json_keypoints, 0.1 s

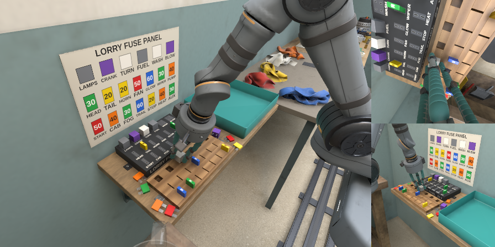R 576 159 48, 30 0 -95, -48 -87 -15, 33. Base. Camera 265 519 542, 50 -62 -61, -76 -65 3
{"arm": {"points": [539.6, 158.7, 162.3, 588.5, 182.1, 52.0, 563.3, 136.2, 43.8]}, "base": [0.0, 0.0, 0.000]}

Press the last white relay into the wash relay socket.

{"arm": {"points": [549.2, 152.9, 189.3, 596.1, 172.9, 78.4, 574.8, 134.0, 71.5]}, "base": [0.0, -0.2, 0.000]}
